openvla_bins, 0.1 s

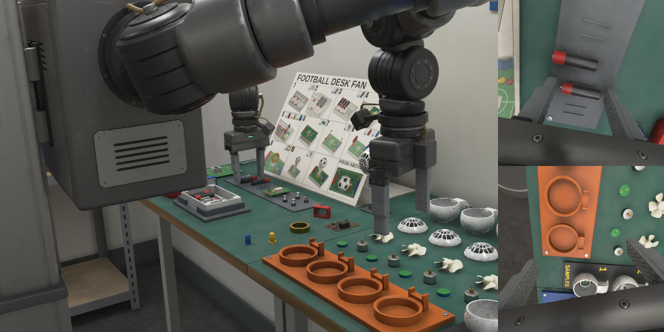R 227 71 927, 6 97 25, 67 -23 70, 110. L 0 23 1658, 6 97 25, -87 18 -47, 61. Base. Camera 469, -6 -97 -25

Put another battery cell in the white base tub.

128 128 128 128 128 128 255 128 128 128 128 128 128 97 128 128 128
